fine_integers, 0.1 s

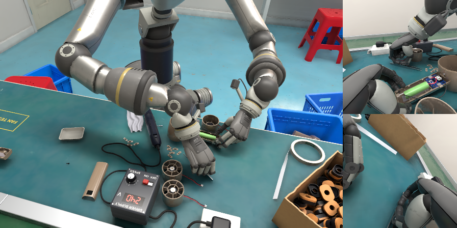R 721 -221 754, 0 0 -100, 99 13 0, 0, tips 15 33 89, 16 46 90, 6 37 55, -8 34 50, -18 33 45. L 656 -118 767, -36 -50 -78, -77 64 -5, 27, tips 13 -18 104, 20 -58 105, 5 -57 106, -8 -36 47, -19 -35 43. Camera 1040 -505 1316, -65 38 -65, 50 87 2
72148,-22083,75434,20702,23588,-2,0,1458,3285,8889,1589,4585,8955,572,3669,5527,-797,3371,5040,-1766,3285,4523,65589,-11846,76653,10558,-22925,4316,2730,1281,-1768,10431,2025,-5816,10527,537,-5700,10582,-817,-3602,4670,-1851,-3517,4275

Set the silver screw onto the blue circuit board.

72153,-22070,75349,20703,23594,-14,0,1461,3447,8873,1576,4472,8974,571,3766,5421,-802,3383,4952,-1740,3309,4435,65608,-11834,76669,10562,-22930,4312,1201,1314,-3367,10037,1881,-5181,10377,496,-4662,10188,-825,-3555,4687,-1807,-3441,4342
